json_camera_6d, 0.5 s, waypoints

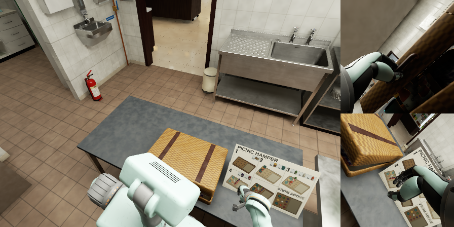R 347 415 890, 4 71 70, 13 -70 71, 22, tips 13 22 104, 18 56 105, 3 57 105. L 8 387 1040, 41 -14 90, -21 95 24, 0, tips 12 -37 104, 17 -44 104, 4 -42 104. Base. Camera 1944, -5 -71 -70
{"right": {"position": [0.347, 0.415, 0.890], "rotation": [-0.991, -0.059, 0.122, 0.128, -0.697, 0.706], "gripper": 0.022, "thumb": [0.013, 0.022, 0.104], "index": [0.018, 0.056, 0.105], "middle": [0.003, 0.057, 0.105]}, "left": {"position": [0.008, 0.387, 1.040], "rotation": [0.888, 0.293, -0.355, -0.215, 0.946, 0.242], "gripper": 0.000, "thumb": [0.012, -0.037, 0.104], "index": [0.017, -0.044, 0.104], "middle": [0.004, -0.042, 0.104]}, "base": [0.000, 0.000, 0.000]}

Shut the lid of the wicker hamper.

{"right": {"position": [0.347, 0.414, 0.890], "rotation": [-0.991, -0.059, 0.122, 0.128, -0.697, 0.706], "gripper": 0.023, "thumb": [0.013, 0.021, 0.104], "index": [0.018, 0.057, 0.105], "middle": [0.004, 0.057, 0.105]}, "left": {"position": [0.006, 0.398, 1.047], "rotation": [0.888, 0.292, -0.354, -0.231, 0.951, 0.206], "gripper": 0.000, "thumb": [0.012, -0.050, 0.099], "index": [0.017, -0.037, 0.100], "middle": [0.004, -0.039, 0.103]}, "base": [0.000, 0.000, 0.000]}
